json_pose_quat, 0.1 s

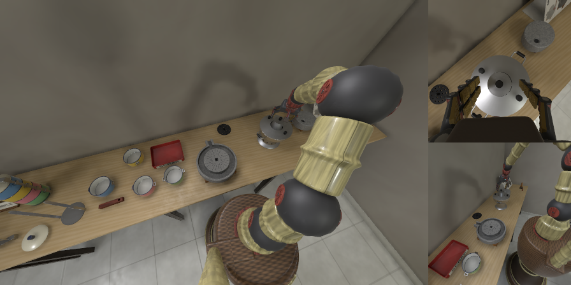R 596 -340 263, 34 -21 -92, -52 -85 0, 96. Head -9 57. Camera 46 177 943, 53 -8 -84, -15 -99 0
{"arm": {"position": [0.596, -0.340, 0.263], "rotation": [0.054, 0.942, -0.266, 0.196], "gripper": 0.096}, "head": [-0.149, 1.001]}

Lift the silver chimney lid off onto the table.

{"arm": {"position": [0.596, -0.339, 0.261], "gripper": 0.056}}
